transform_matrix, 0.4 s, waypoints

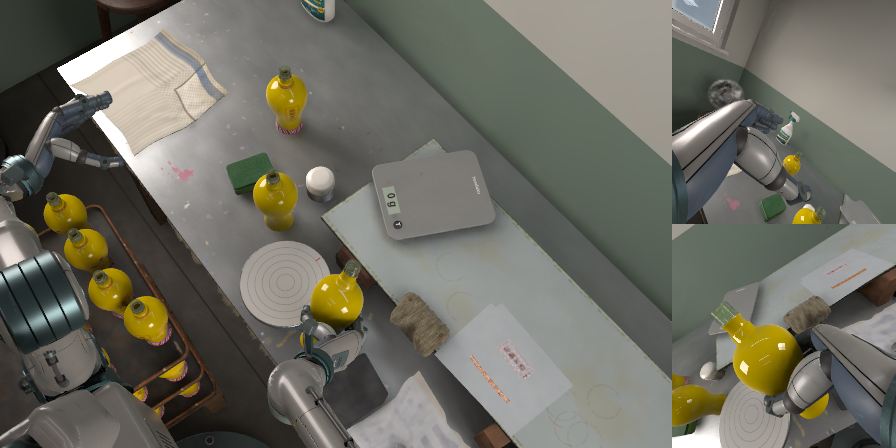R 457 85 178, 25 79 -57, 77 -52 -38, 70, tips 14 9 123, 21 100 120, 4 88 123, -12 90 120, -29 103 97. L 313 486 393, 90 -31 -32, -38 -91 -18, 93, tips 15 10 122, 21 -103 119, 4 -105 123, -13 -106 119, -28 -102 98. Camera 243 -202 1304, 26 34 -90, 80 -59 1
right matrix: 0.589 0.769 0.249 0.457 0.341 -0.515 0.786 0.085 0.733 -0.379 -0.566 0.178; gripper: 0.070; thumb: 0.014 0.009 0.123; index: 0.021 0.100 0.120; middle: 0.004 0.088 0.123; ring: -0.012 0.090 0.120; little: -0.029 0.103 0.097
left matrix: 0.232 -0.378 0.896 0.313 -0.276 -0.909 -0.311 0.486 0.933 -0.175 -0.315 0.393; gripper: 0.093; thumb: 0.015 0.010 0.122; index: 0.021 -0.103 0.119; middle: 0.004 -0.105 0.123; ring: -0.013 -0.106 0.119; little: -0.028 -0.102 0.098

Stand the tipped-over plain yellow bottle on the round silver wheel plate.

right matrix: 0.368 0.911 0.185 0.444 0.335 -0.316 0.888 0.127 0.867 -0.265 -0.421 0.201; gripper: 0.055; thumb: 0.018 0.043 0.114; index: 0.020 0.083 0.123; middle: 0.004 0.074 0.121; ring: -0.012 0.088 0.120
left matrix: 0.232 -0.377 0.896 0.313 -0.276 -0.909 -0.311 0.486 0.933 -0.175 -0.315 0.393
